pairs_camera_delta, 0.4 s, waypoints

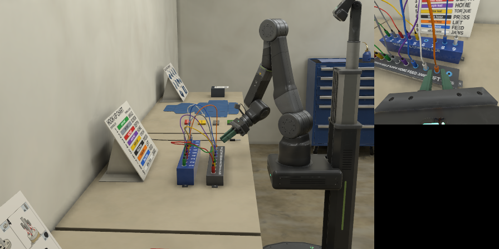R 174 69 2076, -78 62 -5, -24 -23 94, 20. Base. Camera 1487, -2 -97 -25

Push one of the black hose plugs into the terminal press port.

position x=+18 y=-48 z=+38 rotation rx=-1.5 ry=-4.4 rz=-13.4 grip=+8
